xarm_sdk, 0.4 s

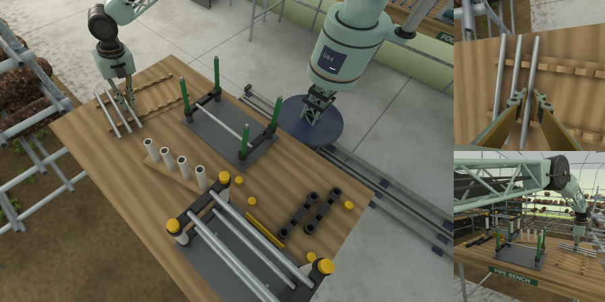R 1033 -489 36, 14 -3 -99, -97 20 -14, 14. Camera 1248 312 777, -39 -36 -85, -69 72 1
arm.set_servo_cartesian([1032.9, -489.3, 36.4, -172.0, 0.1, -101.6])
arm.set_gripper_position(70)

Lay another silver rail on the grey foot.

arm.set_servo_cartesian([1032.0, -489.0, 58.4, -171.9, 0.0, -101.6])
arm.set_gripper_position(0)
